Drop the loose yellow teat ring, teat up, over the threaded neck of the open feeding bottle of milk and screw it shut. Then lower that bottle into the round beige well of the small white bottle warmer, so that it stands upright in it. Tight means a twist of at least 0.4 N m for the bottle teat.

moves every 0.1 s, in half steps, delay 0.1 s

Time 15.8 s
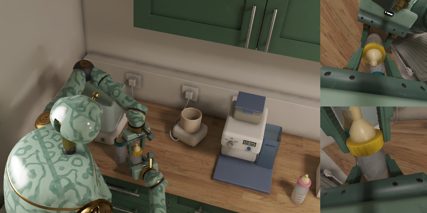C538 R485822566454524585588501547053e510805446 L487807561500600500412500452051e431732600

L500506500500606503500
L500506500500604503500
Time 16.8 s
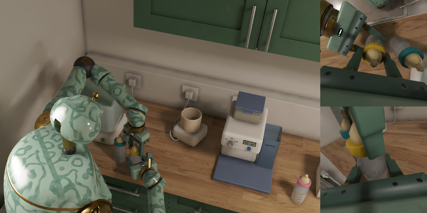C538 R485822566457524587590500544054e510805446 L488808561501600500427501568051e432727598

hold
hold
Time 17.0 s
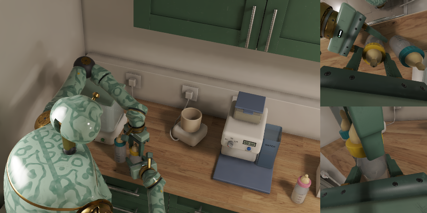C538 R485822566457524587590500544054e510805446 L488808561501600499428501570051e432727598

hold
R495500496500490500509 L497506500501510502510
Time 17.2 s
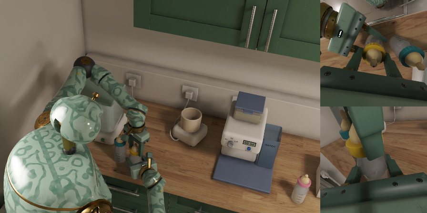C538 R485822566457524587590500544054e510805446 L488808561501600499428501570051e432727598

L497506500501506502500
R499498496500494500526 L498502501501498502507
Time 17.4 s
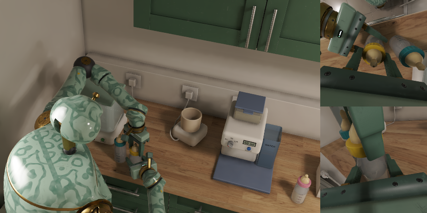C538 R485822566456524586589500546054e510805446 L487808560501600499429501570061e432727598

R506496488 L500498500501472502500
R512492476500500500504 L500496497502446499500
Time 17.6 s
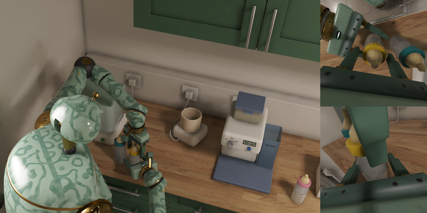C538 R484822566453524585588500548080e511805447 L487809561500600500428500569068e432727598

R523488458 L500498497502422499500
R531486444 L499498498502406499500e498504501
